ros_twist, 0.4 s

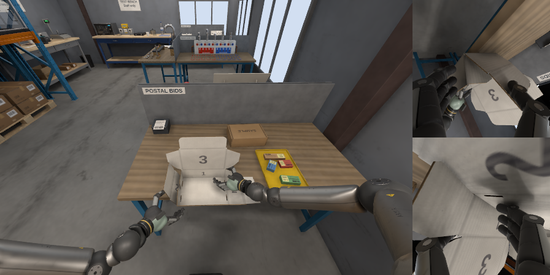R 604 -99 47, 69 53 -49, -72 57 -40, 69, tips 0 -47 145, 23 36 146, 0 39 146, -23 40 146. L 440 147 87, 78 -39 -50, 63 57 53, 96, tips 0 60 144, 23 -54 147, 0 -54 147, -23 -54 147. Base. Camera 137 -2 746, 75 -2 -66, -3 -100 0

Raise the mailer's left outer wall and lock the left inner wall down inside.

right_twist: {linear: {x: 0.000, y: 0.000, z: 0.000}, angular: {x: 0.00, y: 0.00, z: 0.00}}
right_gripper: {position: 0.067}
right_thumb: {thumb_x: 0.000, thumb_y: 0.000, thumb_z: 0.000}
right_index: {index_x: 0.000, index_y: 0.000, index_z: 0.000}
right_middle: {middle_x: 0.000, middle_y: 0.000, middle_z: 0.000}
right_ring: {ring_x: 0.000, ring_y: 0.000, ring_z: 0.000}
left_twist: {linear: {x: 0.026, y: -0.043, z: 0.019}, angular: {x: 0.11, y: -0.16, z: 0.02}}
left_gripper: {position: 0.100}
left_thumb: {thumb_x: 0.000, thumb_y: -0.002, thumb_z: 0.002}
left_index: {index_x: 0.000, index_y: -0.003, index_z: 0.000}
left_middle: {middle_x: 0.000, middle_y: -0.001, middle_z: 0.000}
left_ring: {ring_x: 0.000, ring_y: -0.003, ring_z: 0.000}
cmd_vel: {linear: {x: 0.000, y: 0.000}, angular: {z: 0.000}}
